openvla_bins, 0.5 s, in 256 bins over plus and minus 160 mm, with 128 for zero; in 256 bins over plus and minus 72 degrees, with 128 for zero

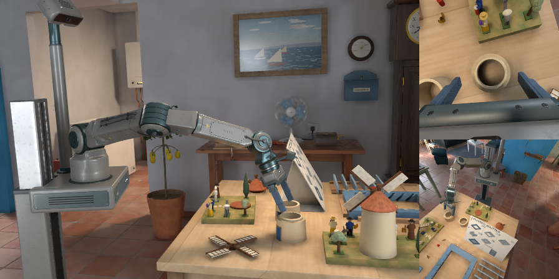R 260 215 1360, 41 91 -1, -38 16 -91, 110. Base. Camera 1347, -4 -99 -15

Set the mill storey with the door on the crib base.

131 139 128 128 128 128 255 128 128 128
